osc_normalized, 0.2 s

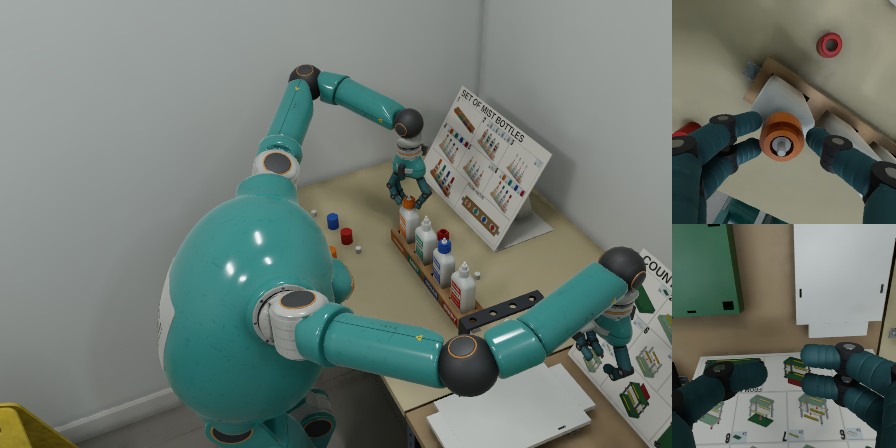R 585 -359 1033, 1 -1 -100, -21 98 -1, 22, tips 0 -20 129, 12 19 131, -12 19 130. L 405 325 936, 0 0 -100, 68 -73 0, 33, tips 0 26 145, 12 -25 146, -12 -25 146. Base. Camera 52 -1117 2078, 8 77 -63, 98 -17 -8

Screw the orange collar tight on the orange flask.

[0.000, 0.000, 0.000, 0.000, 0.000, 0.000, 0.64, 0.000, 0.000, 0.000, 0.000, 0.000, 0.000, 0.000, 0.000, 0.000, 0.003, 0.007, 0.002, -0.001, 0.000, 0.714, 0.47, 0.000, 0.000, 0.000, 0.000, 0.000, 0.000, 0.000, 0.000, 0.000, 0.000, 0.000, 0.000]
